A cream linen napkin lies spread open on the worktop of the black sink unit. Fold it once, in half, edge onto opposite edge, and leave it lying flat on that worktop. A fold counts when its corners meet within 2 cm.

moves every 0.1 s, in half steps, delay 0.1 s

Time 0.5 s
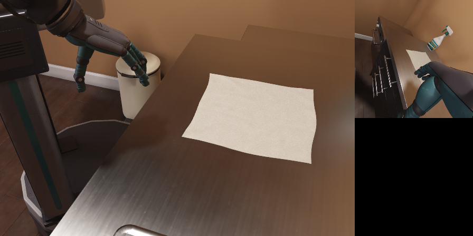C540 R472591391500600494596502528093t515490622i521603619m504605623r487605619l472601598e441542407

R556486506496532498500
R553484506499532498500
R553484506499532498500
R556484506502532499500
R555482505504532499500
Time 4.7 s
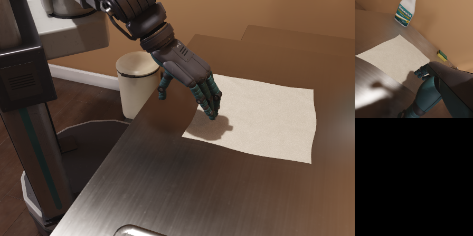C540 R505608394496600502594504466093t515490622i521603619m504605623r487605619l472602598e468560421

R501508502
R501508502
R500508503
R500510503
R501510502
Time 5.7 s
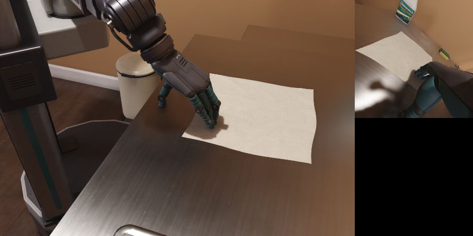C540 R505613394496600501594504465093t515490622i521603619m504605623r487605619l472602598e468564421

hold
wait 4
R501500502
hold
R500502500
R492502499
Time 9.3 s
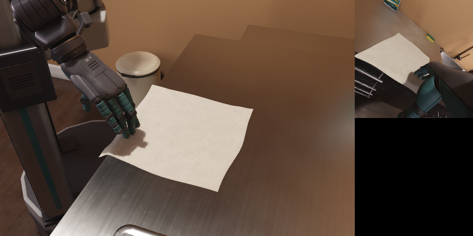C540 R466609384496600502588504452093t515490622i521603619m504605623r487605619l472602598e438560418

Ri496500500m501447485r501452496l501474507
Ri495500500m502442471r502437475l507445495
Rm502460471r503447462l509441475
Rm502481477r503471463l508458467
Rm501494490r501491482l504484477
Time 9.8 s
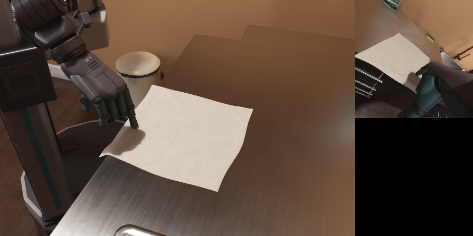C540 R466609384496600502588504452067t515490622i516603619m506541596r490537594l478542590e438560418

Rm500497493r501498494l503496489
R500500500499498498500t500502500i500499501r500499495l502499495
R496504491493494487500t500505500i500496501
R490508483490490475500t500509500i500493502m500499499
R489510481486490471500t500510500i500491503
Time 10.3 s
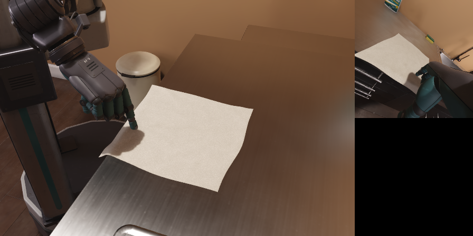C540 R466609383503600499589497455060t515493622i515601619m506537587r491531579l482533571e433563417

R490512483485490469500t500511500
R490512485485492469500t500511500i500494502
R492512486486494471500t500511500i500493501
R497514485488494469500t500509500i500491501
R500514486487492468500t500507500i500490501
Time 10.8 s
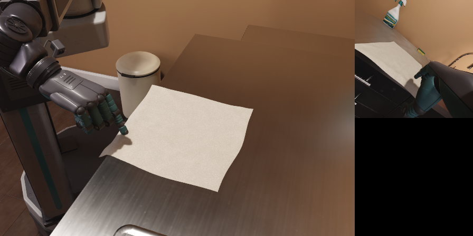C540 R464613377532594487587465465038t515510622i515589622m506536587r491531579l482532570e421576415

R503514488487494468500t500505500i500491501
R507514490489496468500t500504500
R510514493489498468500t500496500i500493500
R514516495487500468500t501507499i501483499m500499497r500499496l501499498
R516516498488500469500t500497500i499503500m500500501r500500499l500500501
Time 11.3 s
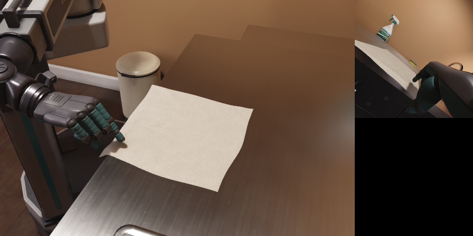C540 R467616374560577479573436474027t515514622i516576623m506536586r491531579l482532570e416592413

R516514498489500471500t500501500i499504500m500500501l500500501
R510508497494500482500t499500500
R504502499498500494500t500501500
Rt500501500i500501500
hold
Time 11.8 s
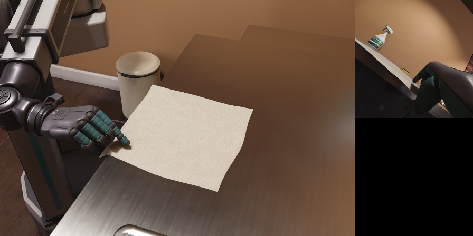C540 R469618373572564474560423478025t515517622i515577623m506536587r491531578l482532570e416601413

hold
hold
R501500502
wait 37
R503498500i500504500
R504496499t500504500i500501500
R503492500
R500488503t500504500i500500499
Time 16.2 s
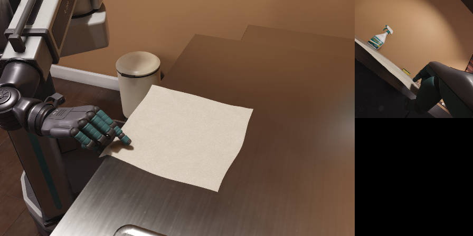C540 R470617372572564474560423478023t515519622i515579623m506536587r491531578l482532570e416600412

R498486504t500504500i500501500
R497488502i500499500
R497488502t500503500i500495500
R498488504t500503500i500498500
R498490504t500504500i500499500
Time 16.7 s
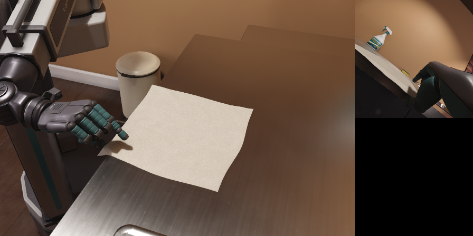C540 R469614373572564474561423478017t515524622i515576623m506536587r491531578l482532570e415597413

R497494502t500504500i500498500
R497494502t500504500i500498500
Rt500504500i500499500
R498498504t499504500i499497500
Rt499504500i499494500
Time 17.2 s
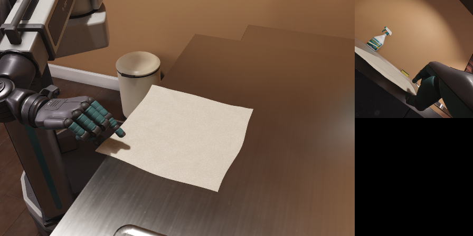C540 R468613373572564474560423478011t515529622i515575623m506536587r491531578l482532570e414596413

R500498503t500504500i500491500
Rt500505499i501491499
Rt500504500i501492499
R501500502t500504500
Ri500499500
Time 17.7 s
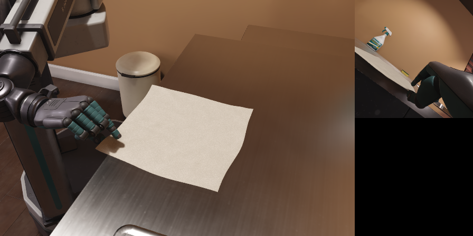C540 R467613373572564474560423478000t515535622i516563622m506536587r491531578l482532570e414596414

Rt500503500i500501500
Rt501509498i504487497
hold
Rt501507498i503487496
Ri501493497
hold
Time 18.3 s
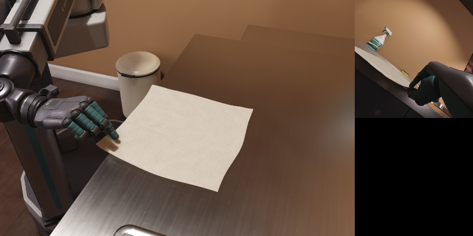C540 R467613373572564474560423478000t516540622i520553620m506536587r491531578l482532570e414596414

Ri500492497
Ri500491496
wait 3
Ri500492496
R503494500499500506500
R507484503497500517500i499492496
R512478503495500528500i498492496
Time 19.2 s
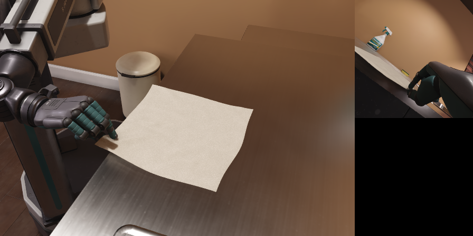C540 R468612373570567474563425478000t516539622i522550618m506536587r491531578l482532570e415593414

R515474504492502533500
R516474506492502533500
R517476507492500533500
R519480506492500533500i500492496
R522482506490502534500
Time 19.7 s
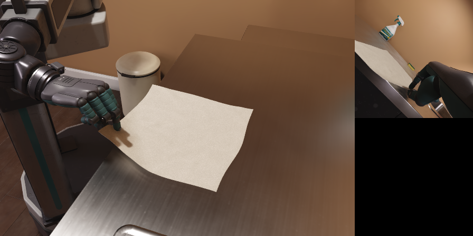C540 R471607374546583468583447483000t515539622i520550618m506536587r491531578l482532570e423577417

R525482507490502534500
R526482509492500533500
R527484507492500533500
R529486506492502533500
R530486508492502533500
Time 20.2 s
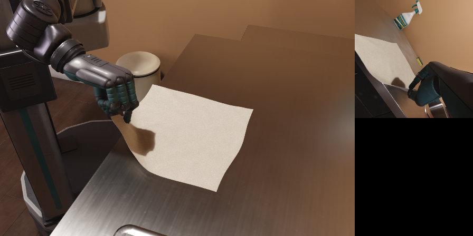C540 R476603375517590461596475485000t515538622i520550618m506536587r491531578l482532570e437564421

R533486508492502533500
R536488509493502535500
R539488506496502535500
R543490506497504534500
R546492506499506533500
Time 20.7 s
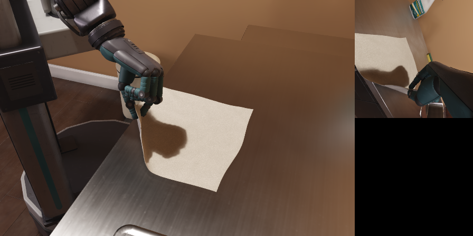C540 R485600377487589455598506484000t515538622i520550618m506536587r491531578l482532570e457555423

R548494502501508532500
R553494499502508533500
R557496494505508531500
R555500488510510525500
R554506483514512520500
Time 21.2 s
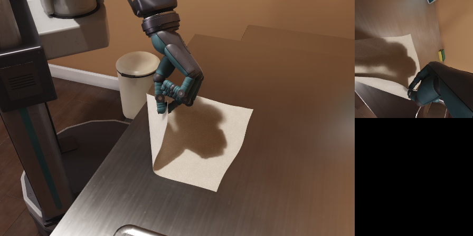C540 R498599376458581460591536477000t515538622i520550618m506536587r491531578l482532570e483550418

R554510479517514513500
R549512475519516506500
R540512464523520501500
R531514458525520497500
R523514454525520494500
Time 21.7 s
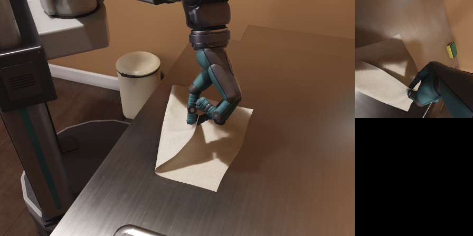C540 R510602369446583483583548472000t515538622i520550618m506536587r491531578l482532570e500550399

R517512456523520494500
R510512459520518493500
R505510469515514494500
R502504486508508497500
hold
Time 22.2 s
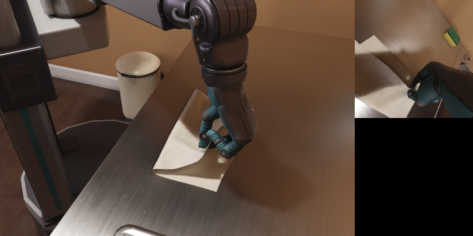C540 R513606358450586508581550468000t515538622i520550618m506536587r491531578l482532570e502551381

hold
hold
R501498502
hold
R501498492506504498500
R503498480512510496500
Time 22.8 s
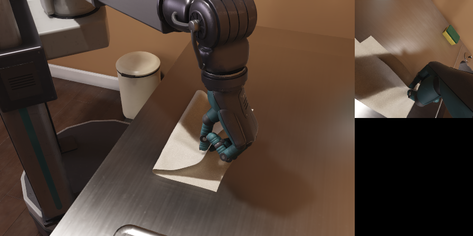C540 R514606358450586509580550468000t515538622i520550618m506536587r491531578l482532570e502551379

R505502477512510496500
R507506483508508497500
R507512490503504498500
R507516495502502499500
R506516498
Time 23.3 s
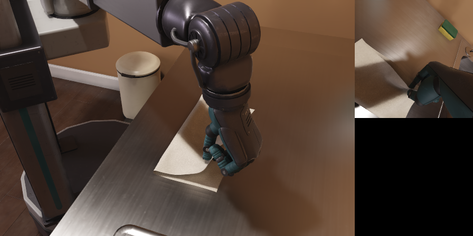C540 R515608353454587519580550466000t515538622i520550618m506536587r491531578l482532570e502553371

R507514500
R504510502
hold
hold
hold
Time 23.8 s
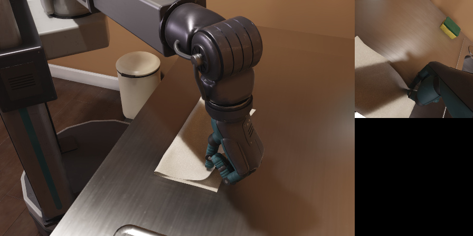C540 R516611353454586520580550466000t515538622i520550618m506536587r491531578l482532570e503556371

hold
hold
R502496503
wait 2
Rt501497499i500500501
Rt500490499i495518505
Rt500489499i494522505
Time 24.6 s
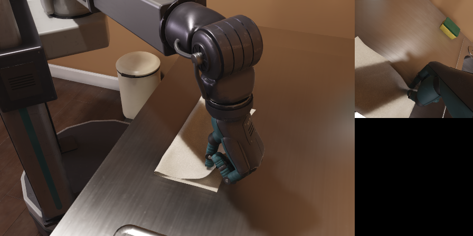C540 R516611353454586520580550466000t515535622i519553620m506536587r491531578l482532570e503555371

Rt500492500i495518503
Rt500498500i498503500
R507494500t500502501i500498500
R516490496
R520482493
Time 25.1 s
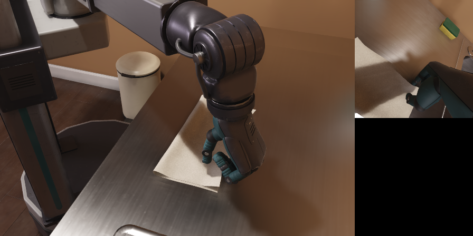C540 R518610352454587520580550466007t515529622i515566623m506536587r491531578l482532570e504554370

R520476493t500501500i500499500
R515466497499500496500
R512454499496500491500
R504440499491500484500
R498430501490500475500
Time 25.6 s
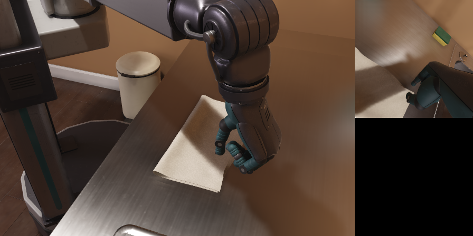C540 R521599351460590517583543465005t515530622i515565623m506536587r491531578l482532570e504545370

R485428506487500472500
R468430511487500472500
R453440514489500474500
R447450516490500475500
R442460515492502479500
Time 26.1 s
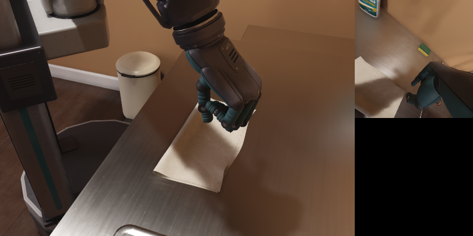C540 R513582352485599506591517461005t515530622i515565623m506536587r491531578l482532570e483534379

R437468515492502481500
R440474516493500483500
R443478516494500485500
R462486512496500491500
hold
